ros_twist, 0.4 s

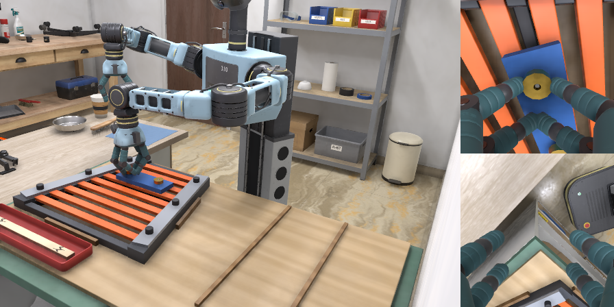R 400 -240 197, 0 0 -100, -94 34 0, 60, tips 19 -38 131, 19 38 131, -19 37 131, -19 -38 131. L 498 119 73, -1 9 -100, -99 -15 0, 19, tips 19 18 129, 19 -18 131, -19 -4 125, -19 5 126. Base. Camera 914 1172 587, -54 -75 -38, -82 57 4

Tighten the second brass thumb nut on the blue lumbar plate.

right_twist: {linear: {x: 0.000, y: 0.000, z: 0.000}, angular: {x: 0.00, y: 0.00, z: 0.00}}
right_gripper: {position: 0.060}
right_thumb: {thumb_x: 0.000, thumb_y: 0.000, thumb_z: 0.000}
right_index: {index_x: 0.000, index_y: 0.000, index_z: 0.000}
right_middle: {middle_x: 0.000, middle_y: 0.000, middle_z: 0.000}
right_ring: {ring_x: 0.000, ring_y: 0.000, ring_z: 0.000}
left_twist: {linear: {x: 0.022, y: -0.008, z: 0.001}, angular: {x: 0.00, y: 0.01, z: -1.37}}
left_gripper: {position: 0.005}
left_thumb: {thumb_x: 0.000, thumb_y: 0.000, thumb_z: 0.000}
left_index: {index_x: 0.000, index_y: 0.000, index_z: 0.000}
left_middle: {middle_x: 0.000, middle_y: 0.000, middle_z: 0.000}
left_ring: {ring_x: 0.000, ring_y: 0.000, ring_z: 0.000}
cmd_vel: {linear: {x: 0.000, y: 0.000}, angular: {z: 0.000}}
